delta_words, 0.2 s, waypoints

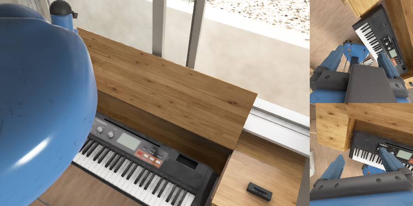R -365 736 927, -15 97 20, 98 17 -7, 94. L -567 702 837, 0 100 0, 96 0 27, 94. Camera 1231, 1 76 65, 100 -1 0

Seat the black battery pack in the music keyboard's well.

R right 41 down 4 near 4 cw 6 tipright 1 close 6 L right 0
